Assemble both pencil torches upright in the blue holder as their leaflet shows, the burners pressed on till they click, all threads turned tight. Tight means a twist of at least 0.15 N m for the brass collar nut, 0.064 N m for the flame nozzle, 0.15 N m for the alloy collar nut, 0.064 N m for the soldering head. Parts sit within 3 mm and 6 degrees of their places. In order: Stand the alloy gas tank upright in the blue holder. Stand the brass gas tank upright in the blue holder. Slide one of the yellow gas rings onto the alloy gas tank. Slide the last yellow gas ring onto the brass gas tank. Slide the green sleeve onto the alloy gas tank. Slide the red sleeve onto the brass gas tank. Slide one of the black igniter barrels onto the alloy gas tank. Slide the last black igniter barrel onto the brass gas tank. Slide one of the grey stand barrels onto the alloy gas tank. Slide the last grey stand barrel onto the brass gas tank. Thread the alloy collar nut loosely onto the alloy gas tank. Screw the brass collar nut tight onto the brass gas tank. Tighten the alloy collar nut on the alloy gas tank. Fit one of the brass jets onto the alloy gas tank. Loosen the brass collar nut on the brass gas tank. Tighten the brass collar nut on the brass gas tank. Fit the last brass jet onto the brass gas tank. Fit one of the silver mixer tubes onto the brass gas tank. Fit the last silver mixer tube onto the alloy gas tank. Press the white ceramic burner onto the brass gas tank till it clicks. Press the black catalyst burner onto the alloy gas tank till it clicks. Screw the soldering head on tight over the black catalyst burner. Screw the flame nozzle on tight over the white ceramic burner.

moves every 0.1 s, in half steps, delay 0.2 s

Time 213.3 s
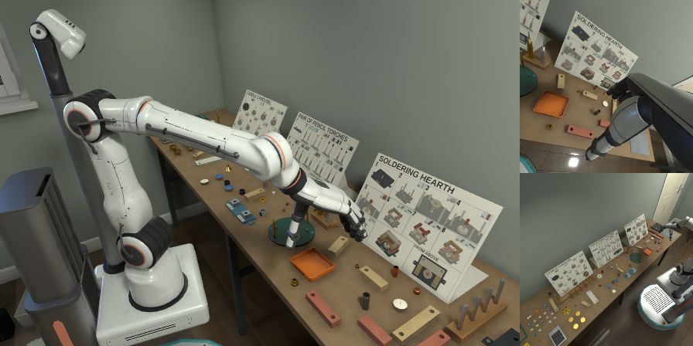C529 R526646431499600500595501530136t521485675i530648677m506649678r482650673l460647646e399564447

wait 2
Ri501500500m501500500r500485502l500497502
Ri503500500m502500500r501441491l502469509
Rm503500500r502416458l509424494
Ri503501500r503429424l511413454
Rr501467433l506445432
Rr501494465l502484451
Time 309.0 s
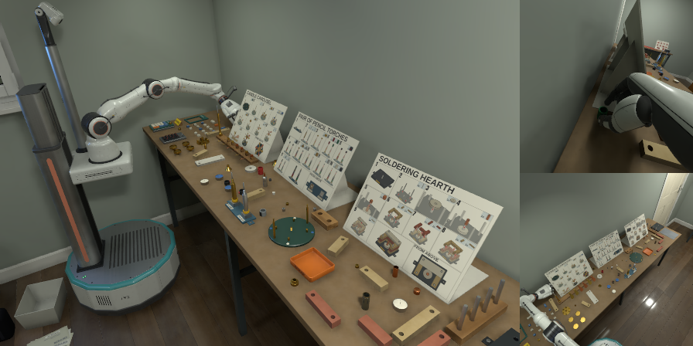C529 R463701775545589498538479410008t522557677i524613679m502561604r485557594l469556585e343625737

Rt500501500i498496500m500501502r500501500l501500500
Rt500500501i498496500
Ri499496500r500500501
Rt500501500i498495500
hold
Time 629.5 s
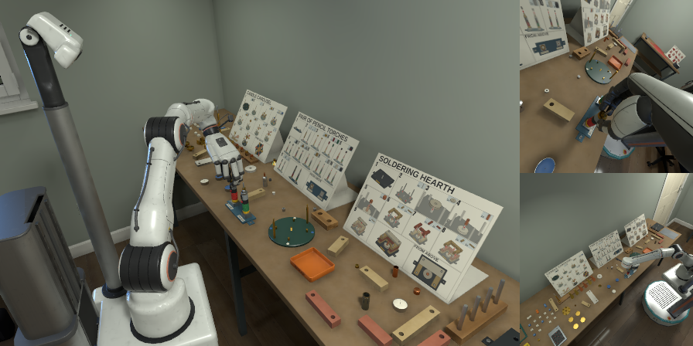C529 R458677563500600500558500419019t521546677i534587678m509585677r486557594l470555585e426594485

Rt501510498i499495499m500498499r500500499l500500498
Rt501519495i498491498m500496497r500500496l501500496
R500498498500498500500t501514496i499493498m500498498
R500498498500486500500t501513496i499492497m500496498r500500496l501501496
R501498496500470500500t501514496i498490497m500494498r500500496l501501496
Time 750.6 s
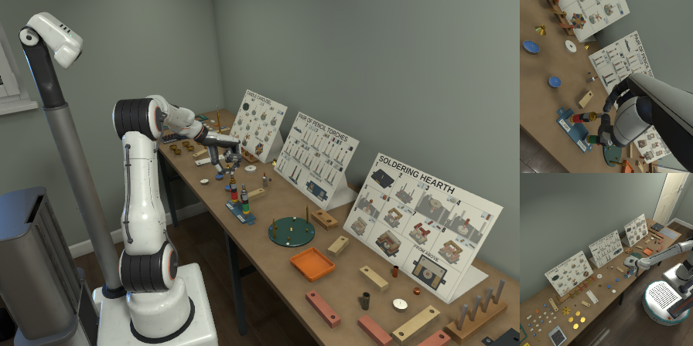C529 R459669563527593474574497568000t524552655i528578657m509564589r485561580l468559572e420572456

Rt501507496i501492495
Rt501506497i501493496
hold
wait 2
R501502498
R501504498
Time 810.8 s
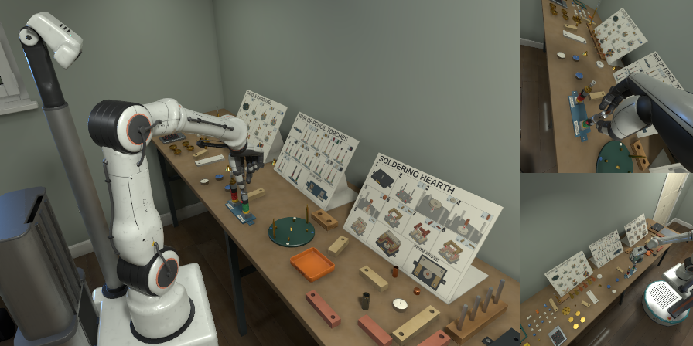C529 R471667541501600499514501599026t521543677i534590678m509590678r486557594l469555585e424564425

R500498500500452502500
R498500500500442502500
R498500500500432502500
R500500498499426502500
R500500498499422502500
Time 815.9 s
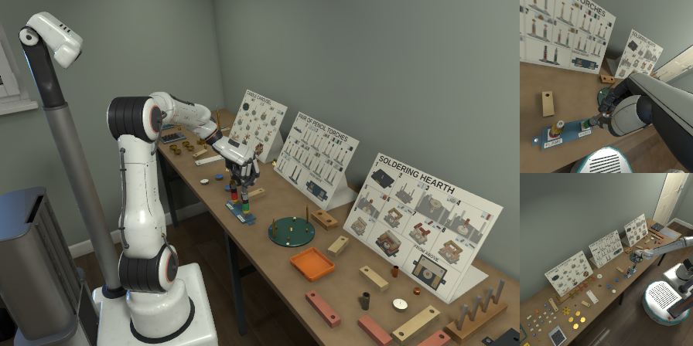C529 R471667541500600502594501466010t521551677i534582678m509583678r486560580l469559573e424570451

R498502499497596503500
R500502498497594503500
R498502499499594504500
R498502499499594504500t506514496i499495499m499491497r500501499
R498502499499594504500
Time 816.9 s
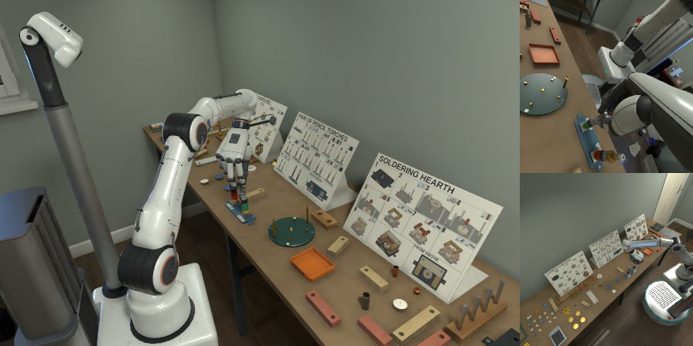C529 R470667542501600499455500411008t521552676i533576677m509586679r486561579l469559572e443590478

R500496500503558503500t499510496i500498499
R500496500505540503500t496507498m499490496
R498496500504520501500t497506498m499496499
Ri499496499
R500498498502500501500m500498499
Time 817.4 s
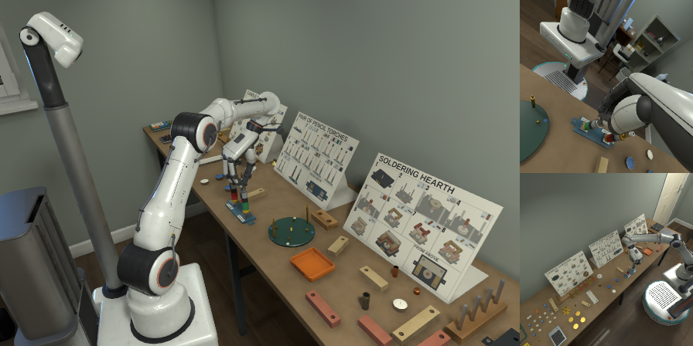C529 R470668542500600499411500455000t525560674i533577677m509577676r486561579l469559572e449587472

R500498498t498506498i499495499m500498499
hold
Rm500498499
Rt498501499i500500499m500502500r500499502l501499502
Rt497490501i500508500m501509501r500497508l502497504
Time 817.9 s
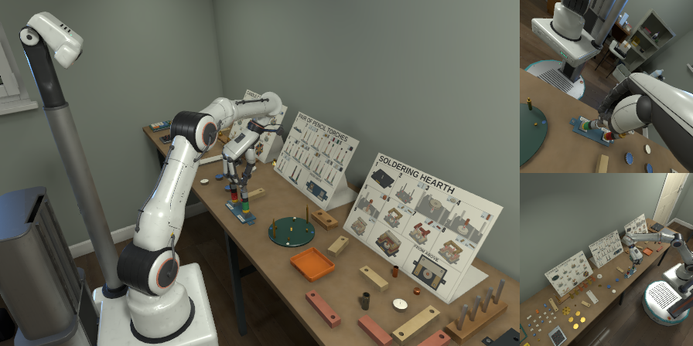C529 R470667542500600500411500455000t524561674i533576677m508576676r486561579l469559572e449587471

Rt497482502i501511501m501515502l501497510
Rt497480503i501513501m500513502r500498511l500498506
R500498498t497481502l500499504
Rt496486501r500500505l500500503
Rt497491500m500501500
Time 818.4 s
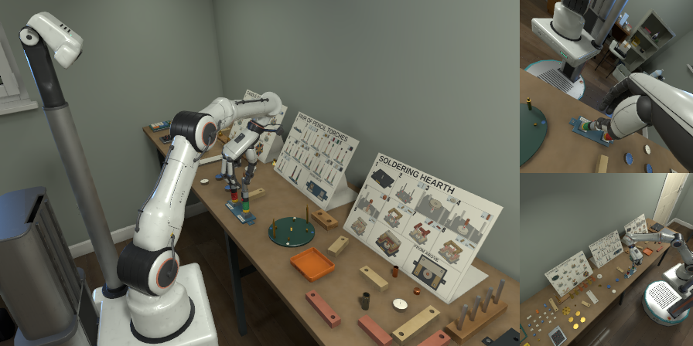C529 R470667542500600500411500455027t523542677i534590678m509591678r486557592l469556581e449587471

Rt498496500
Rt500504500l501500502
Rt501506500
Rt501506500
Rt501503500
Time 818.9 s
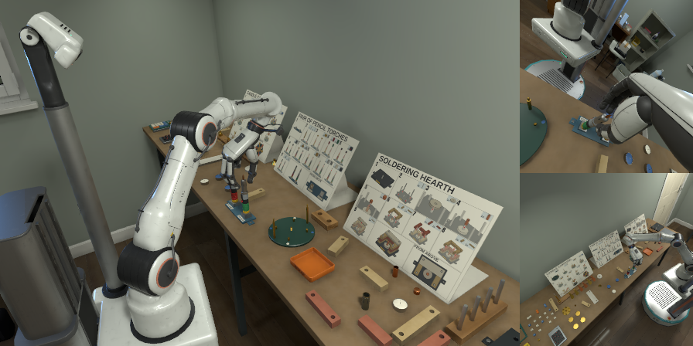C529 R470667542500600500411500455034t520537677i534591678m509592678r486557593l470556584e449587471

hold
R499498496500498500500
R499498496500484500500
R500498498500466500500
R498498499500446500500
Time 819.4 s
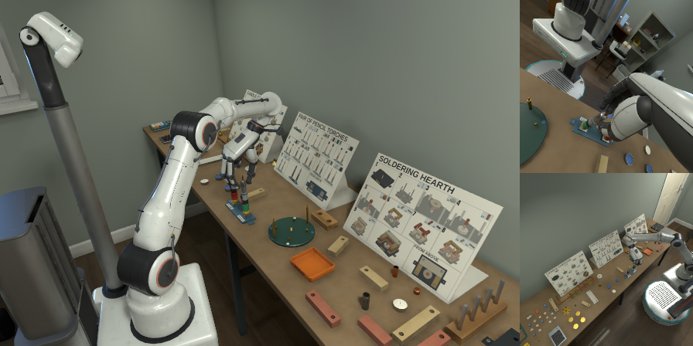C529 R470667542500600500412500453029t521541677i534591678m509592678r486557594l470556585e449587471

R497498497500430498500
R497500497500422498500
R497500497498420499500
R497500497498432499500
R497498497497452497500
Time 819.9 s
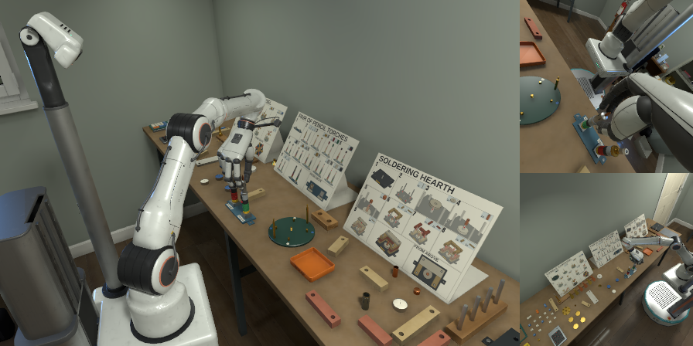C529 R470667542499600501460500408029t521541677i534591678m509592678r486557594l470556585e443590477

R499498496497476497500
hold
R498500499500498500500
hold
hold
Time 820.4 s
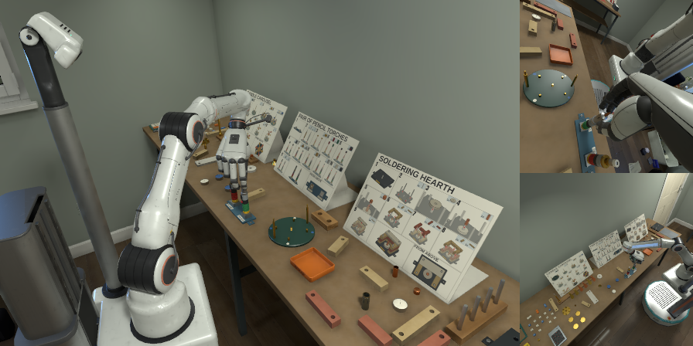C529 R470667541500600500482500402029t521541677i534591678m509592678r486557594l470556585e439589477

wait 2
Rt500504500i500496500m500496500
Rt500505500i500495500m500495500
Rt500505500m500495500
Rt500505500i500495500m500495500
Rt500504500i500495500m500495500
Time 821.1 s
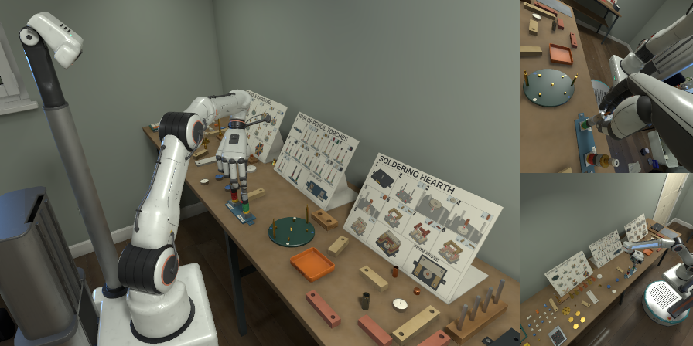C529 R470667541500600500482500402022t521545677i534587678m509588678r486557594l470556585e439589477

Rt500505500i500495500m500495500
Rt500499500i499499500m500495500
Rm500495500
Rt500499500m500495500
Rm500495500
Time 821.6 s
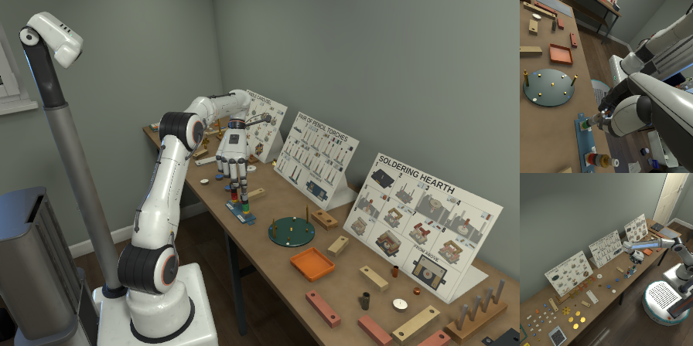C529 R470667541500600500482500402014t521547677i534584678m509580678r486557594l470556585e439589477

Rt500504499i500498499m500499499
Rt501508498i500496499m500498498r500500498l500500498
Rt501510497i500496499m500498498r500500496l501500496
Rt501510497i499495498m500497498r500500496
R500498498500504500500i499494498r500500496l501501496
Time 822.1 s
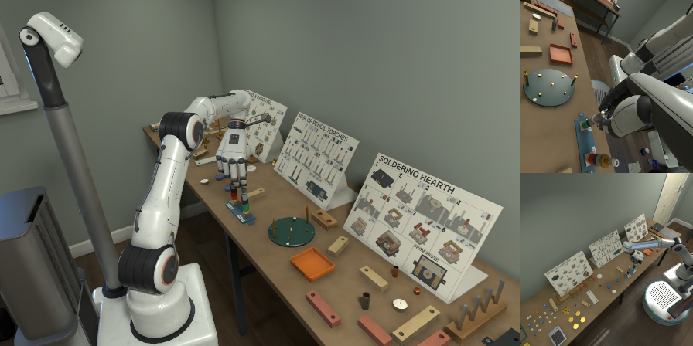C529 R470667541500600500482500402010t521549676i534583678m509576677r486557592l470556583e439589477

R500498498500516500500m500497499r500500496l501501496
R501496498500532500500i499493498r500500496
R501496498500550500500t501509498r499501496l500501497
R501498498502560500500t501511497i498492497m500496498r499501496l500500497
R501498498502562500500t503513497r499501496l500501497
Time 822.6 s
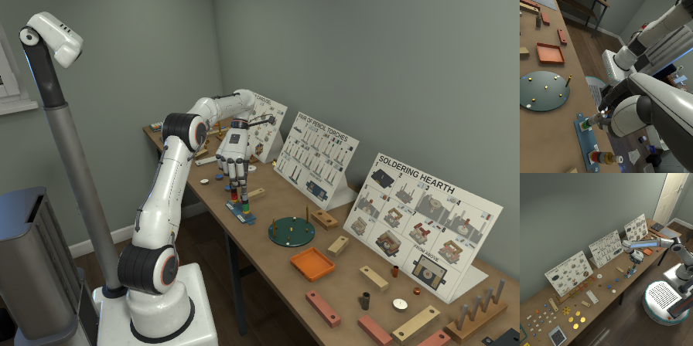C529 R470667542500600499460499408009t520549676i534582678m509576677r486557586l470557577e442590478

R501498498502558501500i498493498m499495498r500501496l500501497
R501496498502542501500t506513497
R501496496502528501500i498492498r500502498l500501498
hold
Rt508511497i498491497m500498499r499502499l500501499
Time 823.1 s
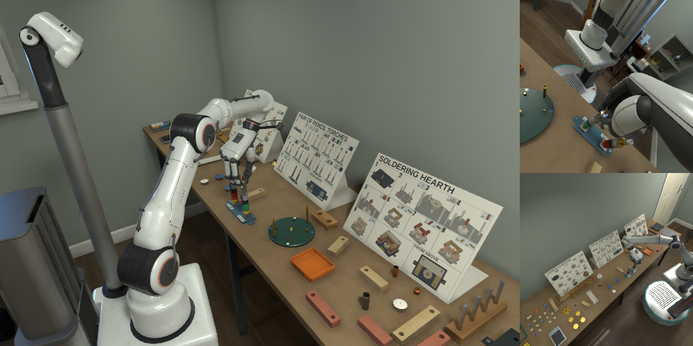C529 R470667542500600499424500435006t518551676i534583678m508574676r486559580l469558573e447590475

hold
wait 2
R500498498500502500500
Rt509511497i497490497m500499500r500501499
hold
hold
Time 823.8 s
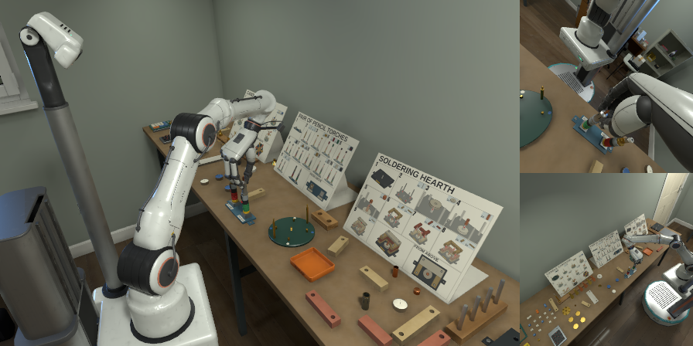C529 R470667542500600500423500436005t518551676i534583678m508573676r485560580l469559572e448589475

R500496498t506507498i499493497
Rt501502500i500498500m500500499
Rt500499500i500501500m500501500
R499492496t500499500i500502500m500502500
R499480496500510500500t501498499i500502499m500503500
R499464496500522500500t501498500i500502500m500503500
R500446498500532500500t502493500i499506500m500510501r500499502l500499502
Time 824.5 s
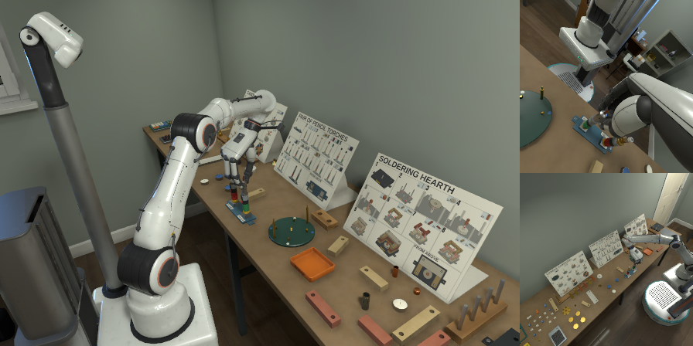C529 R470667542500600500423500436009t517549676i534585679m508575677r486561579l469560572e448589475

R498436499502534500500t502491501i499508500m500514501r501495505l501496504
R497436497502526500500t502494500i500505499m500513501r500497509l500498506
R501444494500512502500i500502500r500499506l502497506
R505458488500500502500t501500500m501503500r500500504l501499508
R514476480500492500500t501500500r500500503
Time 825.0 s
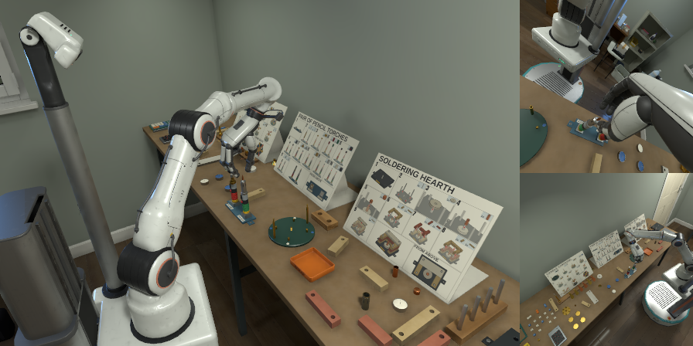C529 R470653542501600500409500458028t520541676i534592678m508589677r486557584l469556576e448585470

R524496463500480500500r500500503
R536510446500470500500r500500503
R549520430498462499500r500500503
R556526418498456499500r500500503l501500501
R563528411498450499500
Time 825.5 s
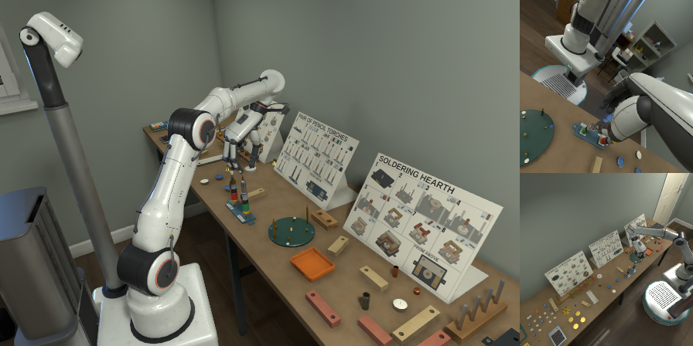C529 R477648533500600501417501444030t521541676i534592678m509592677r486557591l469555584e449582465

R564528406496450499500
R565530404496448499500
R567530405496448499500
R565526406495448497500
R565526406497448497500
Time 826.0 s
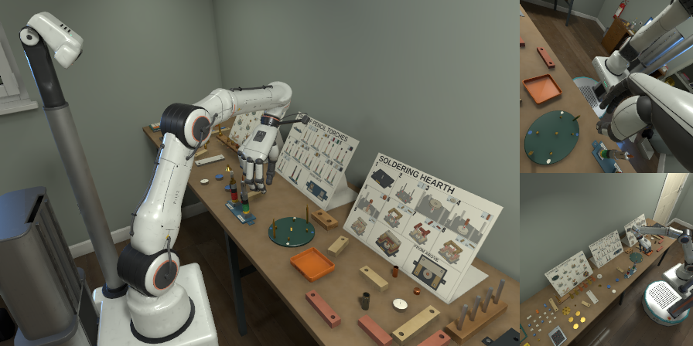C529 R495656509499600502451501413030t521541676i534592678m509592677r486557593l470555585e447576455

R564526408497450497500
R566526408497448497500
R568526407497448497500
R566526408497450497500
R565526406497448497500
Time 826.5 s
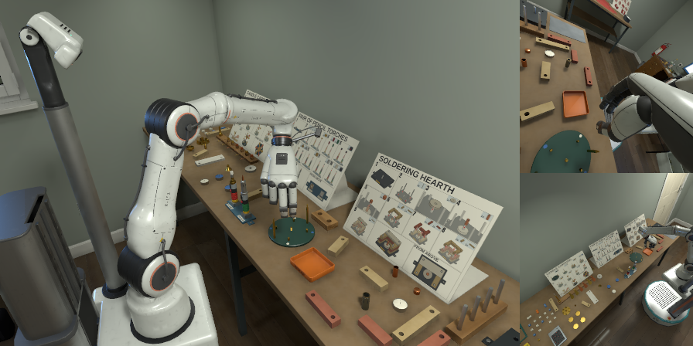C529 R513664484499600501498501400030t521541676i534592678m509592677r486557593l470555585e442569441

R565524406497448497500
R565526406497448497500
R566526408497448497500
R564524410499450496500
R563524411499450496500
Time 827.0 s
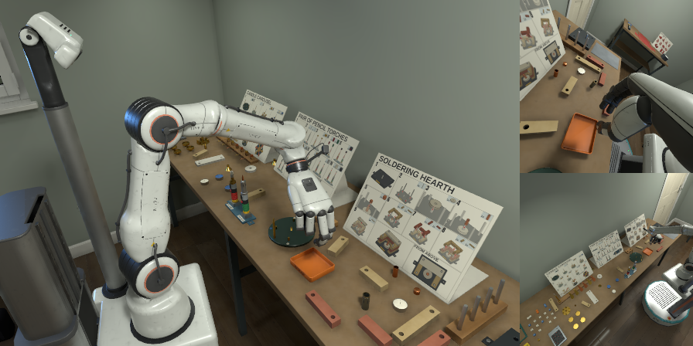C529 R531672459498600501545502411030t521541676i534592678m509592677r486557593l470555585e435565429

R561524411499452494500
R559524413499454494500
R553520423499460494500
R544518436499466494500
R530524456499474494500
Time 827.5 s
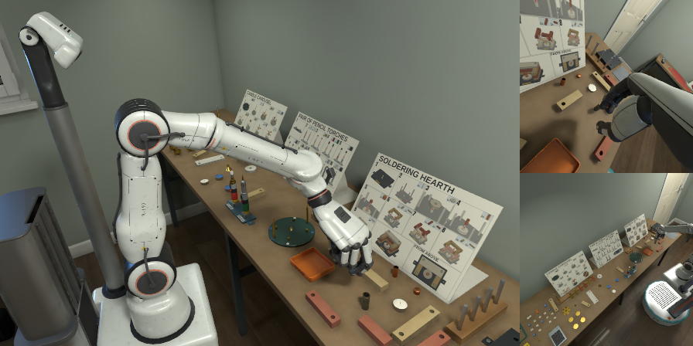C529 R548679435498600501580502440030t521541676i534592678m509592677r486557593l470555585e434564422

R518532471499484496500
R507536488
R501534496
R500520500
hold
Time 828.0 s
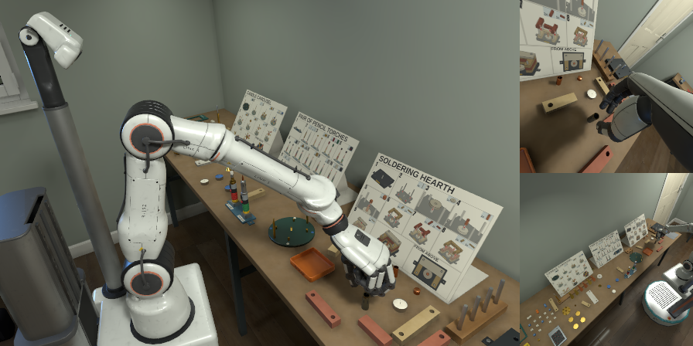C529 R555687427499600501589501454030t521541676i534592678m509592677r486557593l470555585e439565421

R498500500
hold
hold
hold
hold
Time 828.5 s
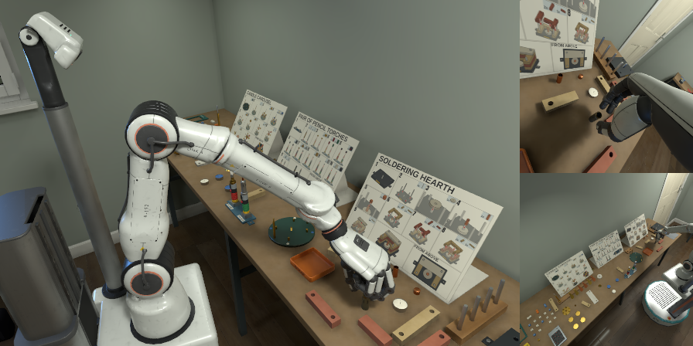C529 R555689427500600500589501454030t521541676i534592678m509592677r486557593l470555585e439566422

R504510499
R510522500
R508528500
R502526500
R500522498500500498500
R500520498
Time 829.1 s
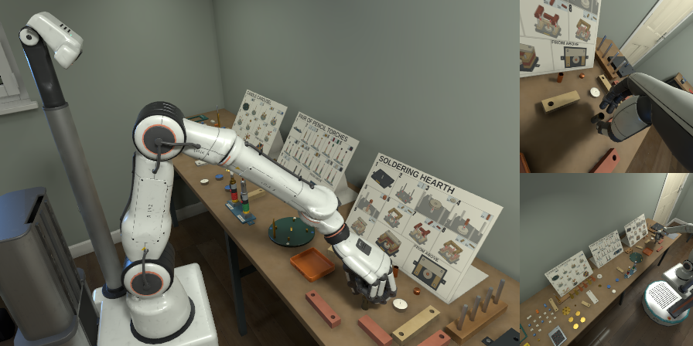C529 R556694427499600500589501454030t521541676i534592678m509592677r486557593l470555585e444567422

hold
R498502500
hold
hold
hold
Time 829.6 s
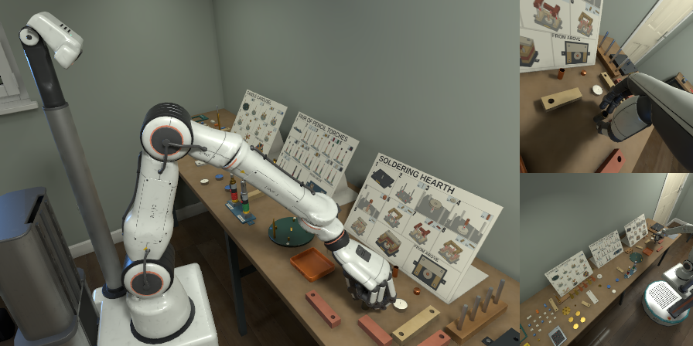C529 R556698427500600500589500454030t521541676i534592678m509592677r486557593l470555585e446567423

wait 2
Rt500504501i500494500m500496501
hold
Rt500504500i500494499m500495500
Rt500506500i500494500m500494500
Rt500506500i500495500m500494500
Ri500495500m500495500
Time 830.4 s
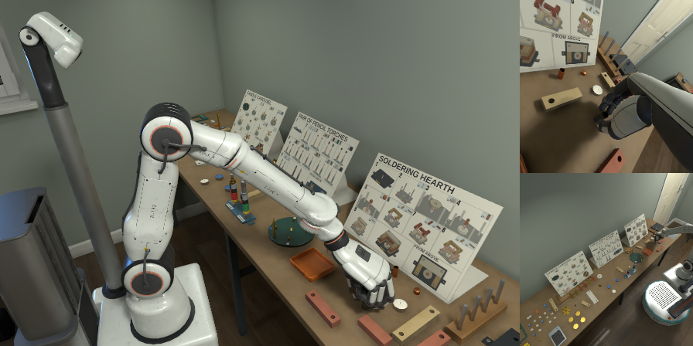C529 R556698427500600500589500454021t521545677i534586678m509588678r486557593l470555585e446567423

Rt500500499i500499500m500494500
Rm500494499
Rm500494499
Rt501503499i499497499m500499499
Rt501508499i499496499m500499500r500500499l500500498
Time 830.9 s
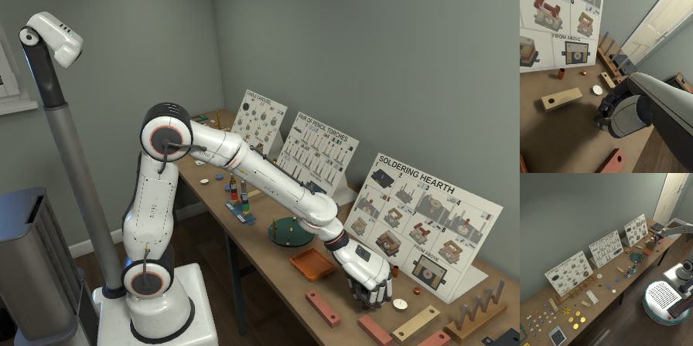C529 R556698427500600500589500454013t521547677i534583679m509579678r486557593l470555585e446567423

Rr500500496l501500496
R498490499m499499499
R500474498i499496499m499498499r500500496l501501496
R497458503500496500500i499495498r500500496l500501496
R490452511500492500500r500500496
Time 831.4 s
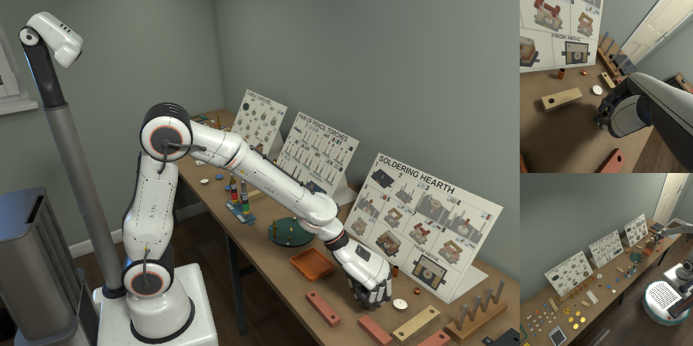C529 R556696427500600500589500454010t521549677i534583679m509578678r486557590l470555581e444567422

R481454523500482500500r499501496l500501497
R470462538500472500500t501506498l500501497
R464466548500464500500t501507498r499501497
R461468551500462502500i499494499m500498499r500501497l500501497
R460468549500462502500i499494498
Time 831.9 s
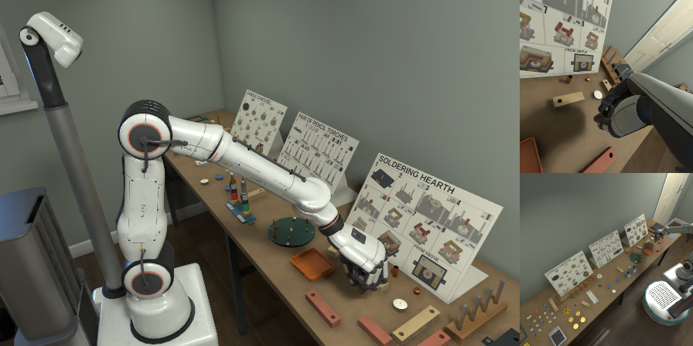C529 R552685433501600500595499469010t520549677i534583678m508578678r486558584l469557576e432564421

R462470546500464502500r500502498l500501498
R467472543502468501500r500502498l500501498
R469474543502468501500
R469474541502468501500r499502498
R469474541502468501500
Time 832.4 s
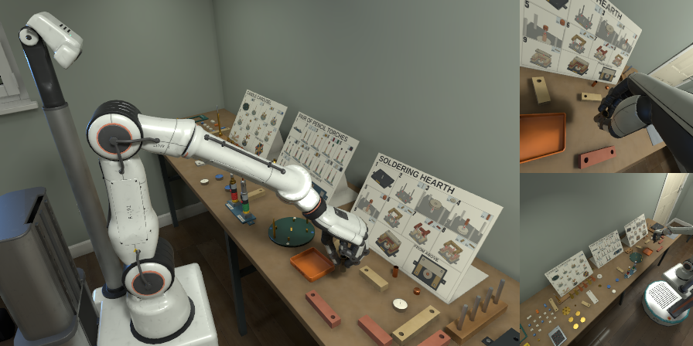C529 R542676446501600499600499503010t520549677i534582678m509577678r486560581l469559573e420563418

R467474543502468501500
R467474543502468501500
R466470545502466501500
R463468550500464502500
R459466553501462504500
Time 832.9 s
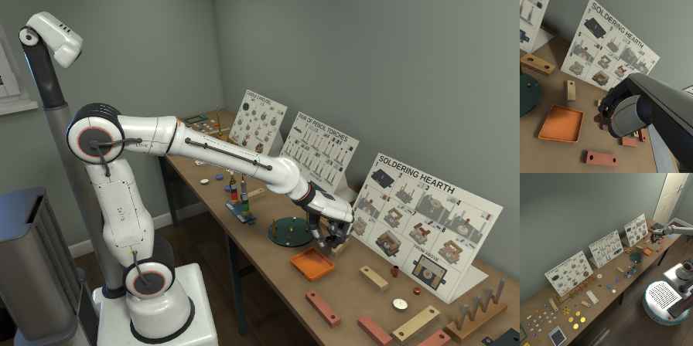C529 R534669458501600499594499533010t520549677i534582678m509577678r485561579l468559572e412564416

R457464558503458503500
R452460565502452501500
R446456573502446501500
R441454578503440503500
R438456583503436503500
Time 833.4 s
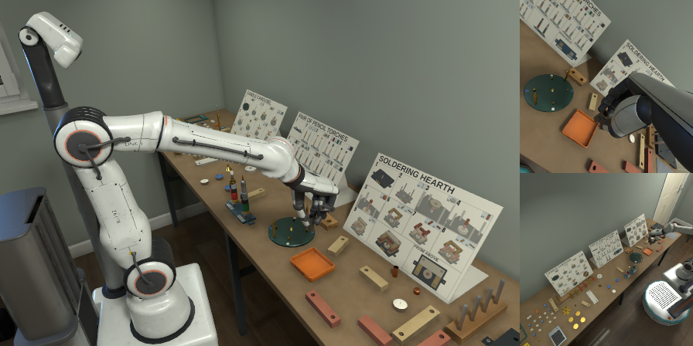C529 R523661472501600498577500564010t520549677i534582678m509577678r485561579l468559572e408564414

R437460587501436504500
R435464588501434506500
R434470590503432505500
R434474590503432505500
R432480591501432504500
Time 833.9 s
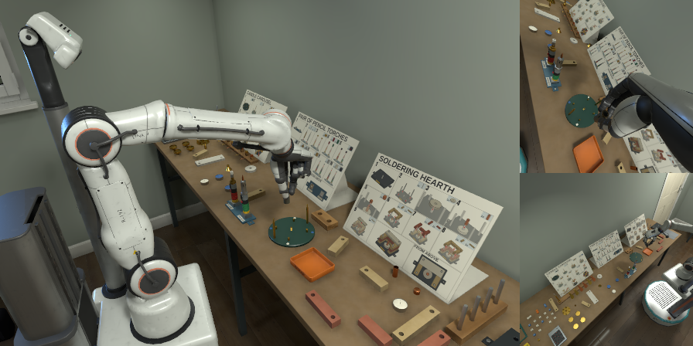C529 R505648498502600498521501598010t520549677i534582678m509577678r485561579l468559572e415563415

R432486593501432504500
R432488593501432506500
R432490591501432506500
R432490591501432504500
R430490593501430504500
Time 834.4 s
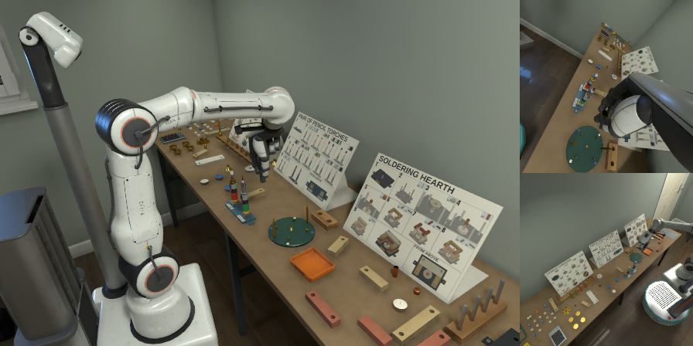C529 R487643523502600499457502590010t520549677i534582678m509577678r485561579l468559572e431565429

R430490593501430504500
R430492593501430504500
R436494584501438504500
R444494573500446502500
R456500556500456502500
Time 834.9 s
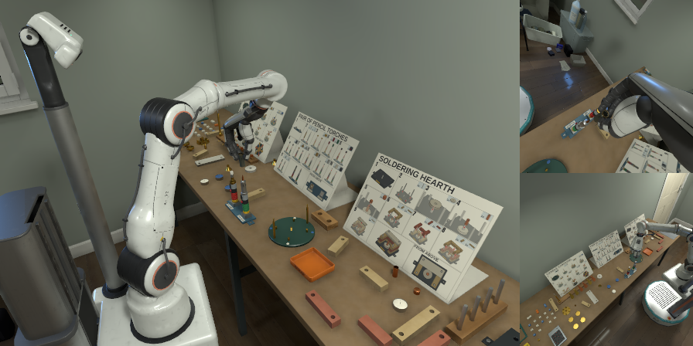C529 R468641549501600500411501545010t520549677i534582678m509577678r485561579l468559572e443575455

R465510542499468502500
R478532526499480502500
R489554513500490502500
R497560505500496500500
R498550500
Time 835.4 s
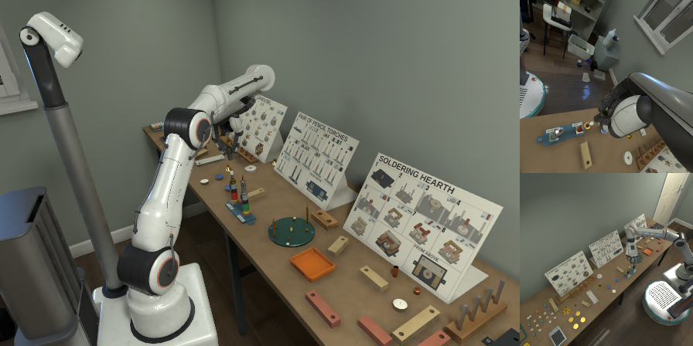C529 R458645562500600499401500514010t520549677i534582678m509577678r485561579l468559572e446585470

R500530498t502508498m500499500
R499510496502500501500
hold
Rt502505499i499495499m500500499r500500501l501500501
R500498498r500499502l501499502
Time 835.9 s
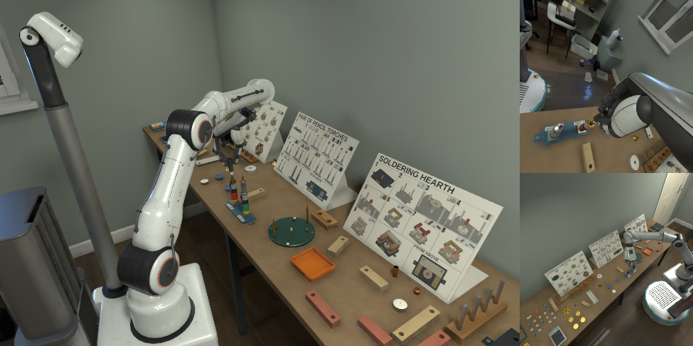C529 R458655563500600499401500513010t520549677i534582678m509578678r485561579l468559572e446586471

hold
Rr500499502l501499502
hold
hold
R503504503495500503500
R504508507491500504500
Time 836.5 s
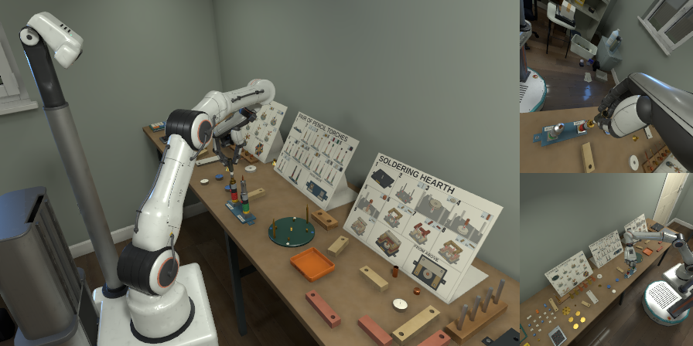C529 R458655563500600500401500513010t520549677i534582679m509578677r486560582l469558575e446585471

R504510507495500503500
R499506502
R498504499500500500500
R496504499
hold
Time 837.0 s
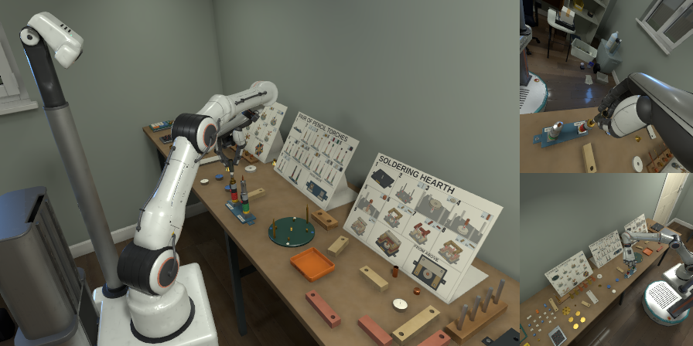C529 R459657564497600496401498513010t520549677i534582679m509578677r486560583l469558575e448590475

hold
hold
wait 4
R500502498
R499506496
R499516496
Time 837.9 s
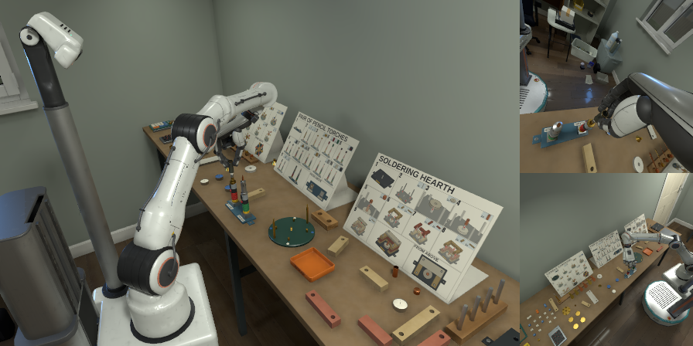C529 R458657564497600496401498513010t520549677i534582679m509578677r486560583l469558575e448590475

R499524496
R500530498
R500530498
R500522498
R499514496
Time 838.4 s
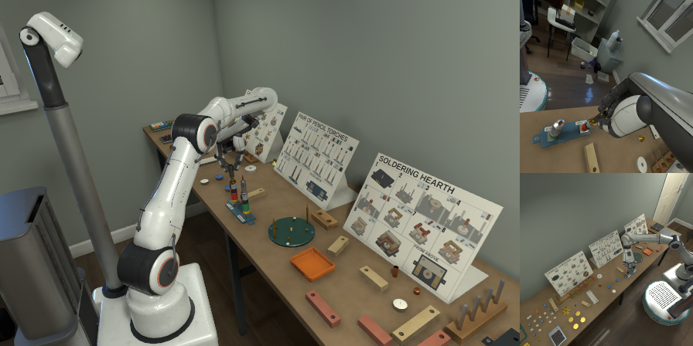C529 R458664564497600495401498513010t520549677i534582679m509578677r486560583l469558575e448591475

R499506496
hold
hold
R500500498500518500500
R499500496501538498500
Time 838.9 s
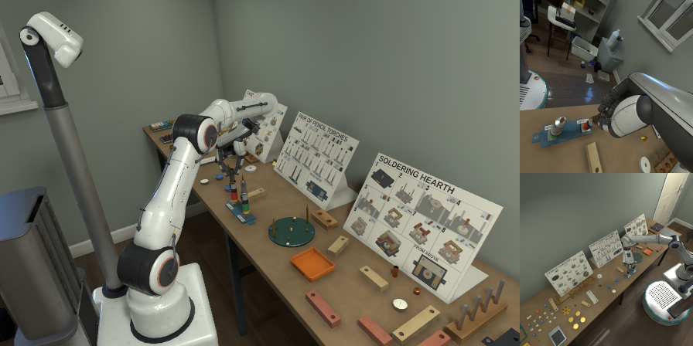C529 R458667564497600496401498513010t520549677i534582679m509578677r486560583l469558575e448591476

R501498494503558497500t502507498i499495498
R499498494503574497500t502508498i499494498m500499500r500500499
R498498492505580497500r500501498l500501499
R498498492505586497500m500498500l500501498
R500498492505582497500r500501498
